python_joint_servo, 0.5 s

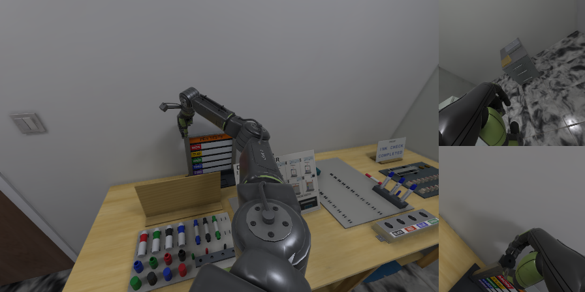R joints 81 75 -61 65 63 -74 26, 498 -656 327, -1 -1 -100, 78 -63 0, 22, tips 15 28 124, 24 65 125, 7 64 125, -10 40 59, -21 40 53. L joints 101 71 -85 77 62 -85 52, 520 566 351, -2 -3 -100, -66 -75 4, 19, tips 17 -23 106, 17 -71 108, 6 -44 74, -10 -40 66, -21 -39 60. Torso joints 468. Base. Head -66 31. Camera 58 -83 680, 34 -78 -52, -92 -40 0
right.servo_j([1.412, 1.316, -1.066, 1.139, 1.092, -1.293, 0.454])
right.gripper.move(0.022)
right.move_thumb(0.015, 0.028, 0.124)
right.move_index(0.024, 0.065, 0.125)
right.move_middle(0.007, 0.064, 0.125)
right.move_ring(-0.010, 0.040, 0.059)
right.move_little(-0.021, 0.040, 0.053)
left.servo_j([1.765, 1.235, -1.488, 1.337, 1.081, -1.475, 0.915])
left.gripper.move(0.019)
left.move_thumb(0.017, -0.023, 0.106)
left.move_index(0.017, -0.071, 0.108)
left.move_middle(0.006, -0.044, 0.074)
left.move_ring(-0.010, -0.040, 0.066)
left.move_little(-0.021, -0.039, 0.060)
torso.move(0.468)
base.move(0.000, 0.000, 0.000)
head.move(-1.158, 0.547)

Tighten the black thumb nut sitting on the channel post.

right.servo_j([1.538, 1.074, -1.190, 0.961, 0.697, -1.709, 1.286])
right.gripper.move(0.006)
right.move_thumb(0.017, 0.045, 0.119)
right.move_index(0.023, 0.056, 0.123)
right.move_middle(0.006, 0.055, 0.122)
right.move_ring(-0.010, 0.041, 0.056)
right.move_little(-0.021, 0.041, 0.052)
left.servo_j([1.794, 1.232, -1.520, 1.332, 1.091, -1.473, 0.915])
left.gripper.move(0.020)
left.move_middle(0.006, -0.044, 0.073)
left.move_ring(-0.010, -0.041, 0.065)
torso.move(0.465)
head.move(-1.155, 0.547)
